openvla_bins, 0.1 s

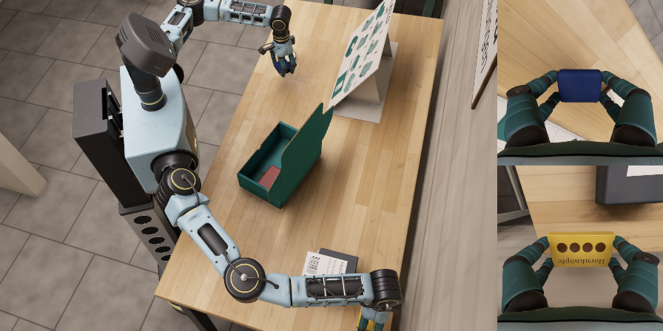R 321 387 1176, 10 54 84, 35 -81 47, 83, tips 19 -48 131, 19 51 131, -19 51 131, -19 -48 131. L 130 -376 1706, 10 54 84, -40 -75 53, 57, tips 19 36 131, 19 -37 131, -19 -37 131, -19 36 131. Base. Camera 2119, -10 -54 -84

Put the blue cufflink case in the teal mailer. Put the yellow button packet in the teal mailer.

128 128 128 128 128 128 157 128 128 128 128 128 128 128 128 128 128 128 128 128 128 128 128 128 128 96 128 128 128 128 128 128 128 128 128 128 128 128 128 128 128
